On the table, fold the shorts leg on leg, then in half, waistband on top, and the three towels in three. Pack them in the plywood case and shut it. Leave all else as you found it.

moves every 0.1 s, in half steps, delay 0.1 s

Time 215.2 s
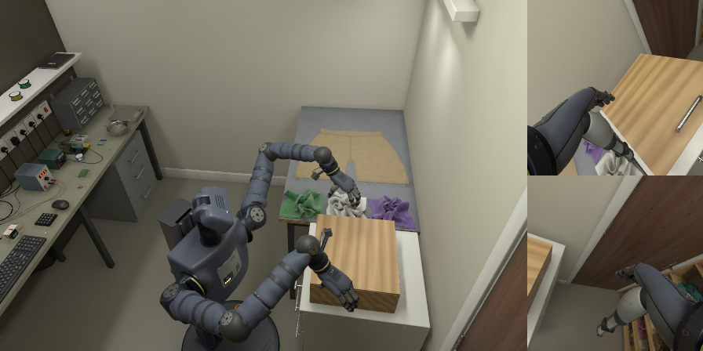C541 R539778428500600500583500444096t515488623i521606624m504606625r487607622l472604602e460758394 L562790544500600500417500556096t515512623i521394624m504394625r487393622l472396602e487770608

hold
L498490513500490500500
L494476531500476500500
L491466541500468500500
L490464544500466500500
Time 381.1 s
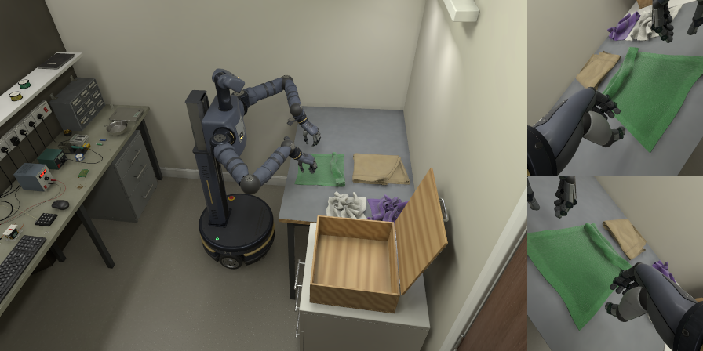C541 R534846660500600500598500521025t515527625i521567626m504567626r487568622l473570609e463801589 L545846718501600500418501557026t515473624i521433625m504433626r487432622l473430609e517795813

R466546509 L465546507
R470552507 L469552506
R478560505 L478560505
R488562502 L488562502
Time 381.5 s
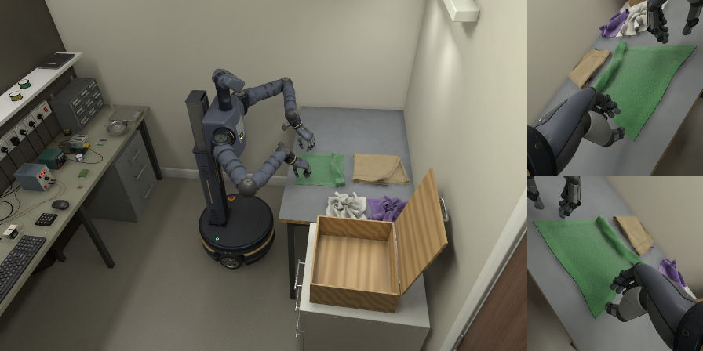C541 R527858661500600499597500524025t515527625i521567626m504567626r487568622l473570609e459807588 L538858720501600500419501559026t515474624i521433625m504433626r487432622l473430609e515801815

R494552501 L494554501
R498538501 L498538501
R500520500 L500518500
R500506500
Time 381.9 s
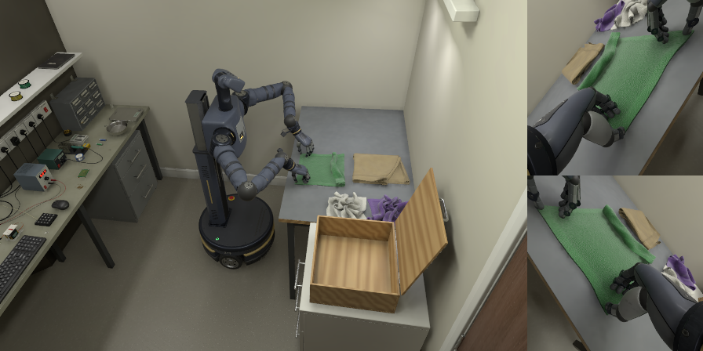C541 R526866662500600500597500524025t515526625i521567625m504567625r487568622l473570609e458811588 L537866720501600500419501559026t515474624i521433625m504433626r487432622l473430609e515806815

Rm500501500
hold
Rt501506500i500496500m500496500r500496500l500496500 Lt500496500i500504500m500505500r500504500l500504500
Ri500495500r500495500l500495500 Lt500495500i500505500r500505500l500505500
Rt500507500i500494500m500495500r500495500l500495500 Li500506500m500506500r500505500l500505500
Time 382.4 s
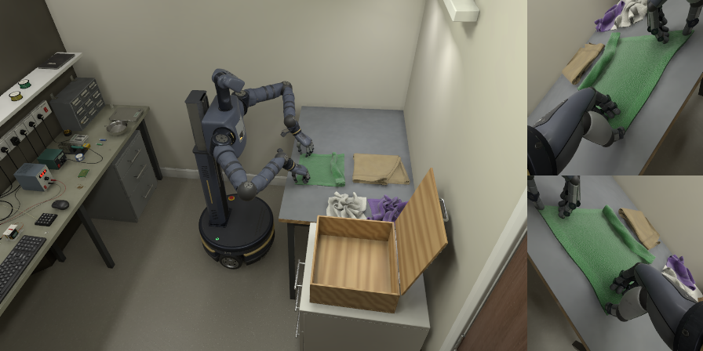C541 R526866662501600500597500524023t515527625i521565626m504565626r487565622l473567609e458811588 L537866719501600500419501559022t515472624i521435626m504434626r487435622l473433609e515806815

Rt500503499i500493500m500494500r500495500l500495500 Lt500495500i500506500m500507499r500505500l500505500
Ri500493500m500494500r500495500l500495500 Li500507500m500507499r500505500l500505500
Ri500492499m500494499r500495500l500495500 Lt500496500i500507499m500507499r500505500l500505500
R497506499501500502500i500491499m500493499r500495500l500495500 Lt500495500i500509499m500506500r500505500l500505500
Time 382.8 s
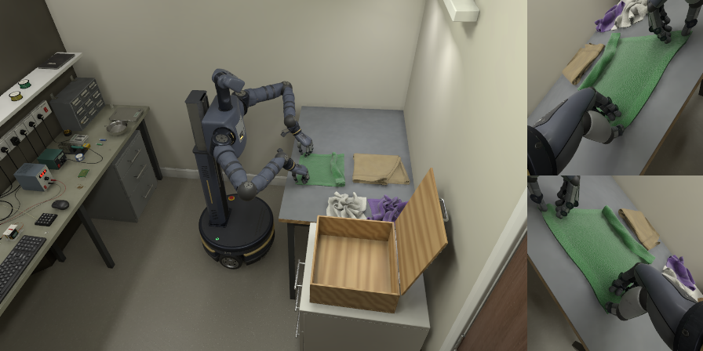C541 R527865662501600500597499524018t515529625i521561627m504562626r487560622l473561609e458811588 L537866719501600499419501559014t515468625i521439627m504440626r487441622l473438609e515806815

Ri500491499m500493499r500495500l500495500 Lt500495500i500509499m500506500r500505500l500505500
Ri500491499m500494499r500495500l500495500 L499504503501500502500t500494500i500508499m500506500r500505500l500505500
Ri500492498m500493499r500495500l500495500 Lt500493499i500509498m500507499r500505500l500505500
Ri499496498m500494499r500494500l500495500 Lt500492499i500507498m500503498r500506500l500505500
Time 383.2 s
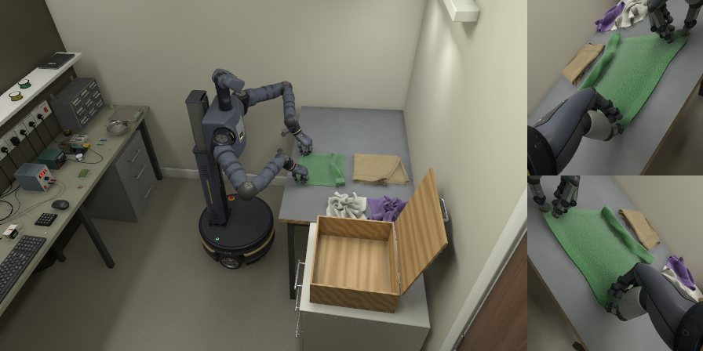C541 R527865662501600500597499524011t515529625i522554627m504556626r487553622l473555609e458811588 L537865719501600499419501559005t515465625i522447626m504444627r487447622l472445609e515806815

Rt500503500i499495499m500498499r500494500l500495500 Lt501490497i499505498m500505497r500505500l500506500
Rt502517495i499490497m501495497 Lt503475490i498513495m501509496
Rt504531488i498483493m501491495 Lt505462481i497520490m501513494
Rt505536482i498480490m501487494 Lt506459478i497523489m501514494
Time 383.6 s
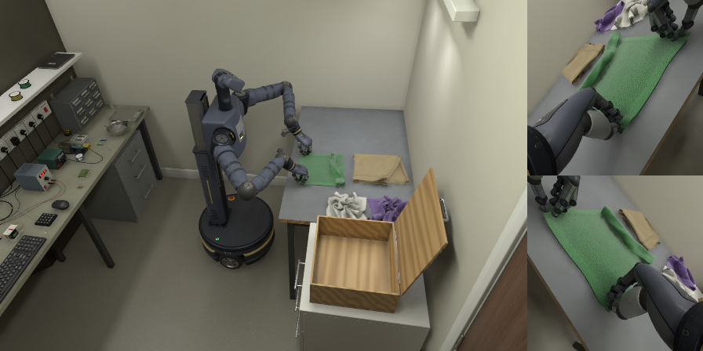C541 R527866662501600500597499524000t514540622i522547624m504555625r487547622l473549609e458811588 L537866719501600500419501559001t515463625i522449626m504445626r487453622l472451609e515806815

Ri497481490
Rt506527486i496480489m500492497
Ri497479489m500491496 Lt506459477i497524488m502514493
Rt507527486
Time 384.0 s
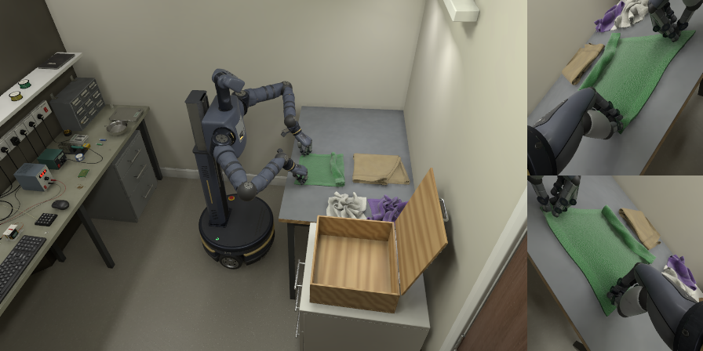C541 R526866662500600500597500524000t513545620i521547625m503549624r487547622l473549609e458811588 L537866719501600499420501559000t515462625i521448626m503446626r487453622l473451609e515806815

Rt507527485m502491496
Rm502491496
hold
Rm500490495
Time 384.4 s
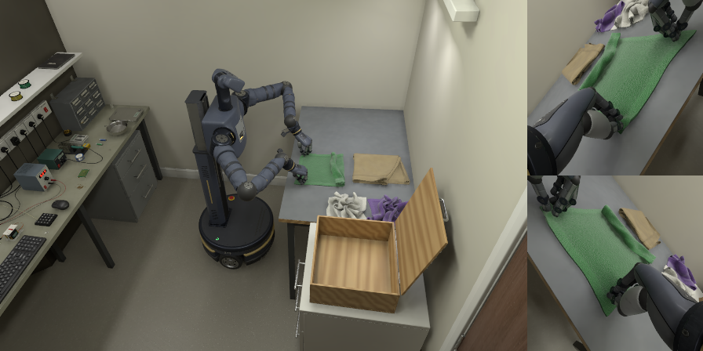C541 R526866662500600500597500524000t512546621i521547624m503549624r487547622l473549609e458811588 L537866719501600499419501559000t515462625i522448626m504446626r487453622l473451609e515806815

R500500500t507527485m502490495 L500500500500500500500
hold
hold
hold
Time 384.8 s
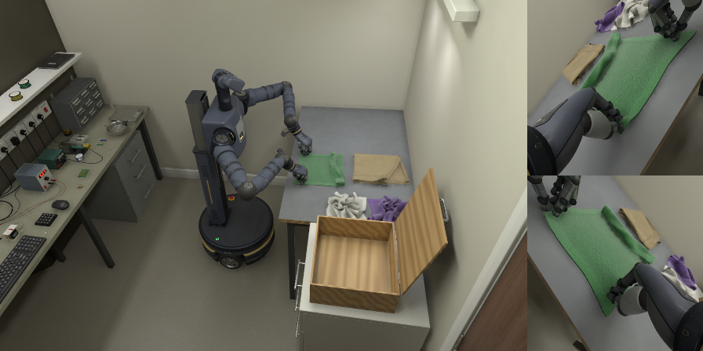C541 R526866662500600500597500524000t513546621i521546624m506550625r487547622l473549609e458811588 L537865719501600499420501559000t515462625i522448626m504446626r487453622l473451609e515806815

hold
R500494500 L499494503
R500484500 L499484503501500502500
R500470500 L500472500
R502460499 L500464500
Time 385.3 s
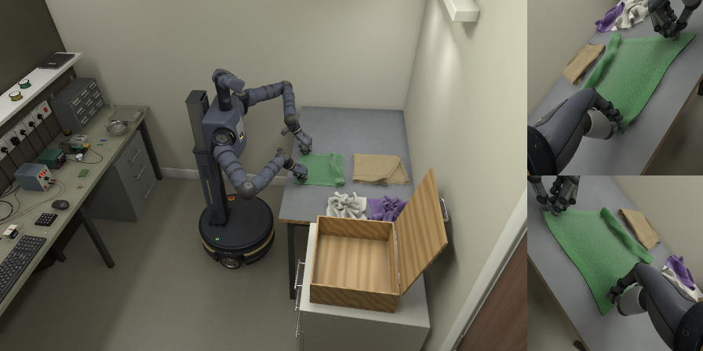C541 R526864662500600500597500524000t513546621i521546624m507550626r487547622l473549609e458810588 L537863720500600500420500559000t515462625i522448626m504446626r487453622l473451609e515805815

R502458499 L500462500
R504460498 L503460501
R505460497t506524486i498486492m498491494r500504500l500504500 L506460499
R506460499t504517491i499490495m497494496 L508460498
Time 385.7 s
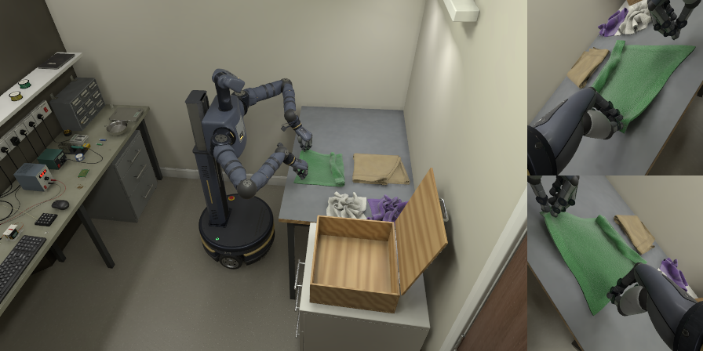C541 R527854661500600500597500524000t513546621i521547624m507550626r487547622l473550609e459806587 L538854720500600500419500559000t515462625i522448626m504446626r487453622l473451609e515800816

R508458498t503508496i500495498m497496498l500503500 L510460497
R509460500t501499500i499500500m499499500e504490500 L510458497e503472496
R507468501t500491502i498506502m500501500e504484500 L510466497
R504480500t500492502m500501500e505484502 L508476498
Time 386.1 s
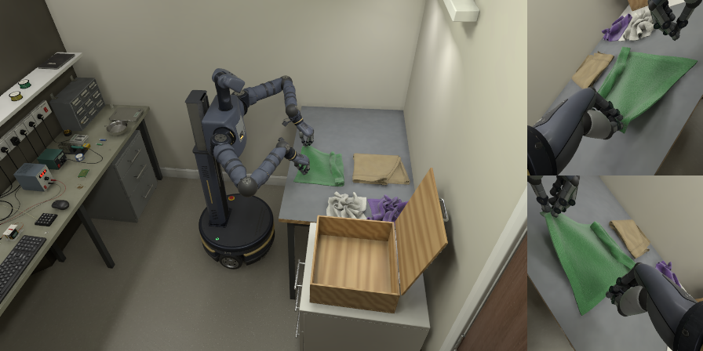C541 R529846661500600500597500524000t513546620i523547625m503551626r487550622l473553609e460804588 L540846719500600500420500559000t515462625i522448626m504446626r487453622l473451609e515797815

R504488500e501492497 L504488500
Re503496501
Rt502512495i499492497m501496498
Rt504526488i498485493m501492496
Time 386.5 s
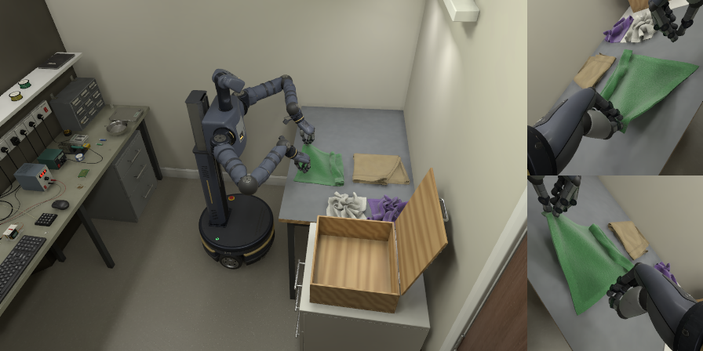C541 R529844661500600500597500524000t513540622i523550625m503551625r487550622l473553609e460801588 L541844719500600500420500559000t515462625i522448626m504446626r487453622l473451609e516795815

Rt500496503i499502501m500501501
Rt501493503i503503501 L500500500
Rt503495502i506502501
Rt501499501
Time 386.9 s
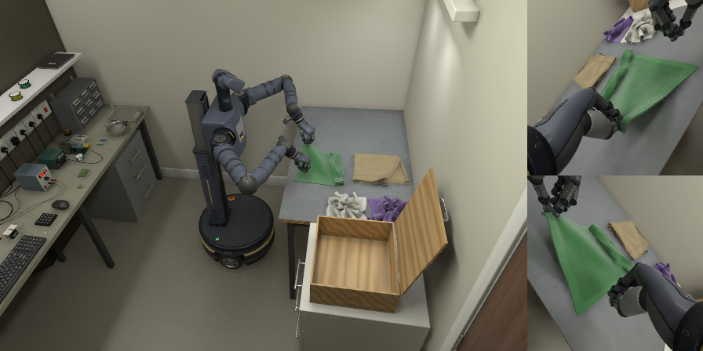C541 R529844661500600500597500524000t513539623i522549625m504551626r487550622l473553609e460801588 L541844719500600500420500559000t515462625i522448626m504446626r487453622l473451609e516795815

Rt501500501
R498502501t501494501i500511501m500508500r500508500l500506500
R497506504500502500500t501486501i500518501m500515500r500518500l500513500 L500502500
R496512509500504500500t501482500i500521500m500518500r500521500l498519500 L498506501
R493520513500506500500i499515499m500514499l500515500 L499510503
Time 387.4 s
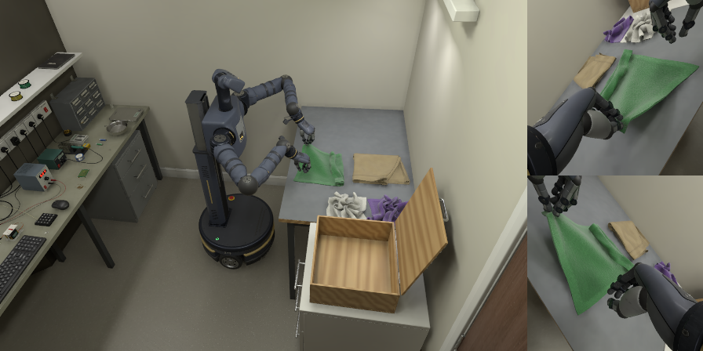C541 R529844661500600500597500523011t514533624i522559626m503559626r487559622l473559609e461802588 L541844719500600500420500559000t515462625i522448626m504446626r487453622l473451609e516795815

R491526516500506500500t501493500r500507500l500510500 L499512503
R492528515500508500500 L498514501
R494528515500508500500 L498514501
R493528513500506500500 L498512501
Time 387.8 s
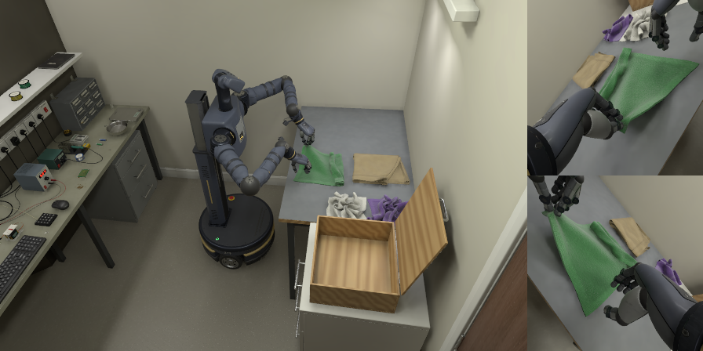C541 R527850665500600500598500517038t515520624i521574625m503573625r487573622l472576609e463805590 L540847719500600500420500559000t515462625i522448626m504446626r487453622l473451609e515797815

R494530510 L498512501
R496530509 L496514502
R496530509 L496514500
R498532508 L497514499
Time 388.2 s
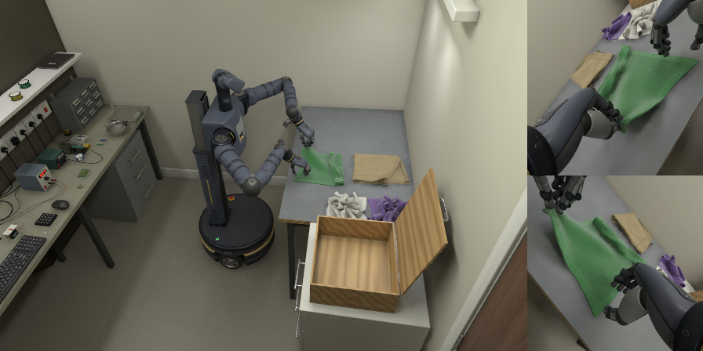C541 R526857667500600500599500516039t515520624i521574625m503573625r487574622l472576609e465809591 L540850719500600500419500559000t515462625i522448626m504446626r487453622l473451609e515799815

R498532505 L498512501
R499532503 L500510500
R498528501 L500508500
R498524501 L500506500
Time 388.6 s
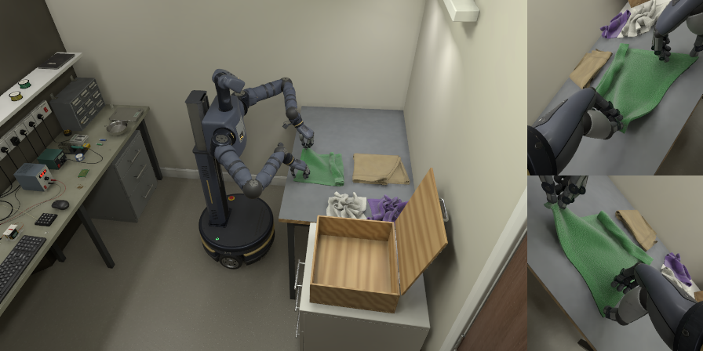C541 R526864668500600500599500516039t515520624i521574625m503573625r487574622l472576609e465813591 L540852719500600500420500559000t515462625i522448626m504446626r487453622l473451609e515800815

R500516500
R500508500
Rt500501500m501501501
L502502499
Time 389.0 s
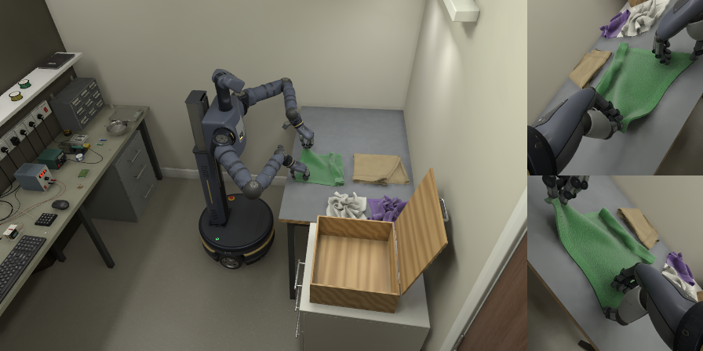C541 R526866668500600500599499516038t515519624i521573625m503573625r487574622l472576609e464813592 L540853719500600500420500559000t515462625i522448626m504446626r487453622l473451609e515800815

Rm501502501 Le501494497
hold
L500500500
Rt500502500i499500500
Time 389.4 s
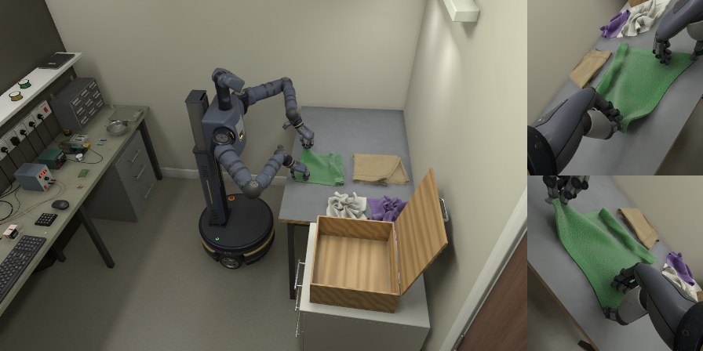C541 R526866668501600500599499516038t515519624i521573625m504573625r487574622l472576609e464813592 L540853719500600500420500559000t515462625i522448626m504446626r487453622l473451609e515799815

Rm500502501
Rt500505500i500495500m500496500r500494500l500496500
hold
Rt500506500m500495500r500494500l500496500
Rt500506500i500494500m500495500r500494500l500495500
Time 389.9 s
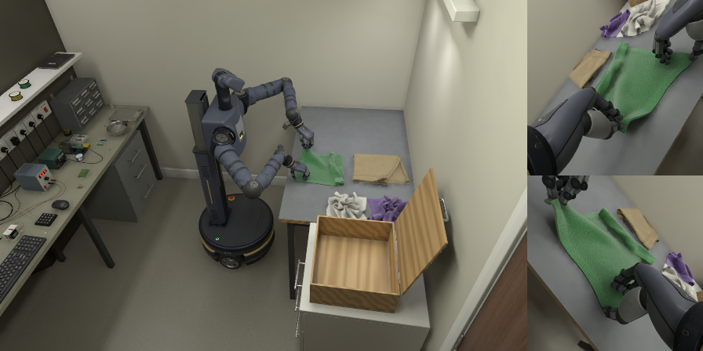C541 R526866668501600500599499516036t515521625i521572626m504571625r487568622l472572609e464813592 L540853719500600500420500559000t515462625i522448626m504446626r487453622l473451609e515800815

Rt500506500i500494500m500495500r500494500l500495500
Rt500507500i500493500m500494500r500494500l500495500
Rt500507499i500497499m500494499r500494500l500494500
Rt500508499m500498499r500494500l500494500
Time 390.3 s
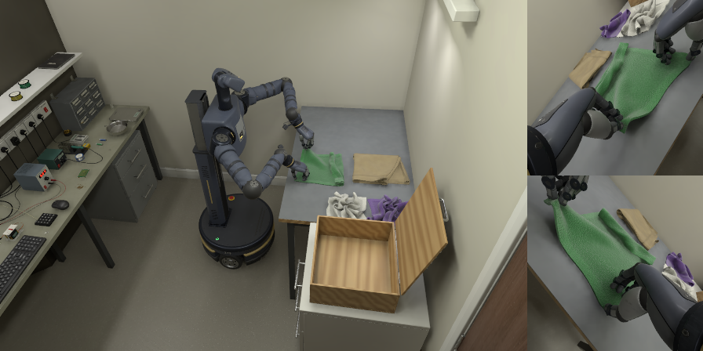C541 R527865668501600500599499516028t515526625i521569626m504568626r487560622l472565610e464813592 L540853719500600500420500559000t515462625i522448626m504446626r487453622l473451609e515800815

Rt500507499r500494500l500494500
Rr500494499l500494500
Rt500506500i500499500m500499500r500494499l500494500
Rt500506500m500499500r500494500l500494500
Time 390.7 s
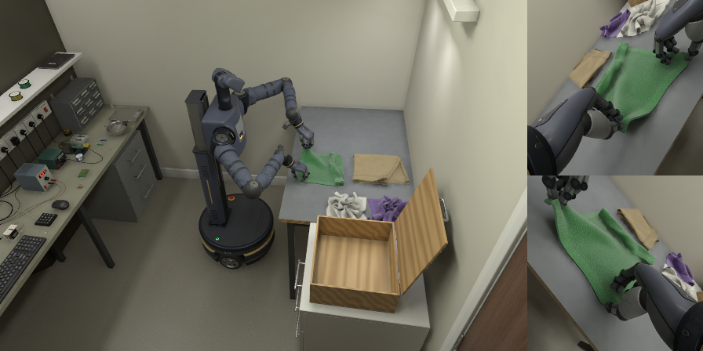C541 R526866668501600500599499516026t515529625i521571626m504569626r487552621l472557610e464813592 L540853719500600500420500559000t515462625i522448626m504446626r487453622l473451609e515799815

Rt500503499r500500501l500497500
Rt502518494i499489497m500494498r500511500l500508500
Rt504532487i499481495m501489497
Rt505537482i499477493m501487496
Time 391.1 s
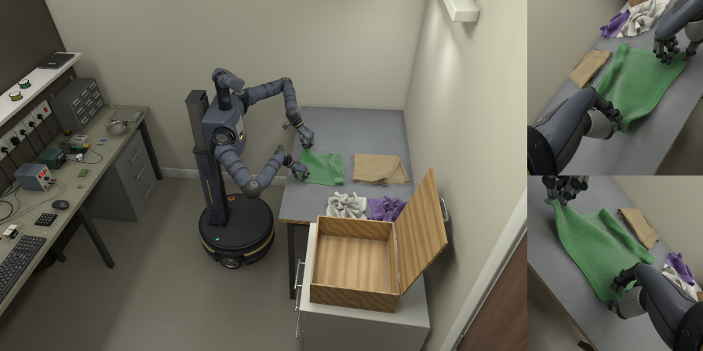C541 R526866668501600500599499516012t516540622i521566625m504567625r487556622l472559610e464813592 L540853719500600500420500559000t515462625i522448626m504446626r487453622l473451609e515800815

Rt503524487
Rt503522487i499482494m500493498r500499500l500499500
Rt503522487i499481493
Ri500480493m500493498r500498500l500498500
Rt503523486
